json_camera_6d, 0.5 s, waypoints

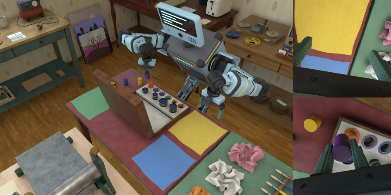R 8 -160 1664, 4 74 67, 97 13 -20, 32. L 338 69 1276, 4 74 67, 65 49 -58, 110. Base. Camera 1126, -4 -74 -67
{"right": {"position": [0.008, -0.160, 1.664], "rotation": [0.236, -0.660, 0.713, 0.971, 0.130, -0.201], "gripper": 0.032}, "left": {"position": [0.338, 0.069, 1.276], "rotation": [0.759, -0.456, 0.464, 0.650, 0.493, -0.578], "gripper": 0.110}, "base": [0.000, 0.000, 0.000]}

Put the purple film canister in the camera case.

{"right": {"position": [0.065, -0.098, 1.632], "rotation": [0.148, -0.667, 0.730, 0.988, 0.067, -0.139], "gripper": 0.028}, "left": {"position": [0.338, 0.069, 1.276], "rotation": [0.759, -0.456, 0.464, 0.650, 0.494, -0.578], "gripper": 0.110}, "base": [0.000, 0.000, 0.000]}
